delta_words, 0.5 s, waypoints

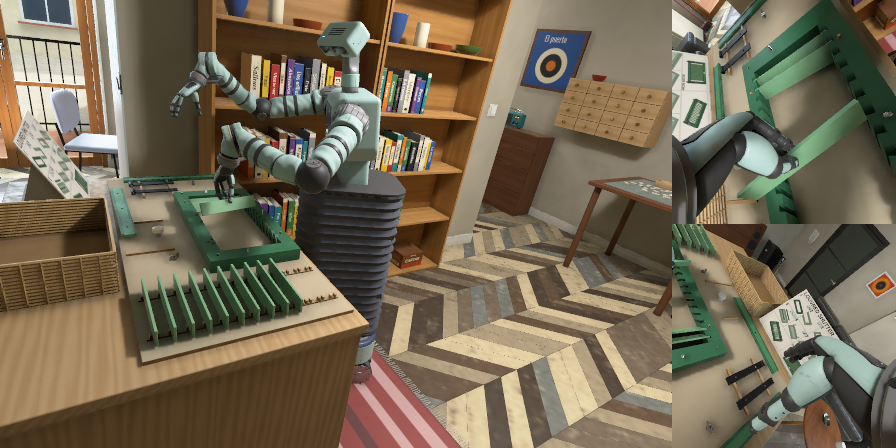R -506 300 1498, 0 100 0, -61 0 -79, 81, tips 13 -10 103, 18 89 104, 3 90 105. L -276 485 1175, 31 90 -31, 77 -43 -47, 1, tips 12 -31 104, 20 -44 106, 5 -46 105. Base. Camera 600, 5 40 91, 99 -13 0

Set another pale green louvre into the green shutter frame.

R away 2t500500500i500500500m500500500 L left 76 down 27 away 158 tipnear 7 cw 25 tipright 14 close 1t502487495i497509497m499506497 B500500500
